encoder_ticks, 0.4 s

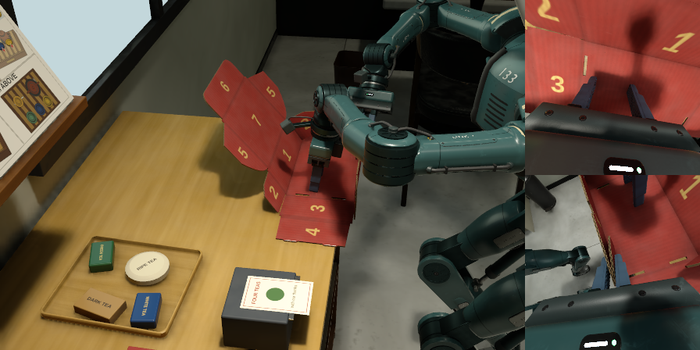R joints 85 55 -93 122 -84 47 -18, 396 -69 841, 10 63 -77, 99 -15 0, 11. L joints 95 26 -100 96 -93 79 -112, 488 76 816, 13 0 -99, -3 -100 0, 55. Torso joints 268. Base. Camera 356 1251 1644, 18 -80 -57, -98 -20 -3
3015,2669,992,3439,1087,2585,1842,11,3128,2344,909,3136,986,2945,778,55,268,0,0,2048

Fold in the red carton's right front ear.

3013,2684,997,3436,1103,2591,1817,55,3146,2457,957,3174,1076,2968,779,73,268,0,0,2048
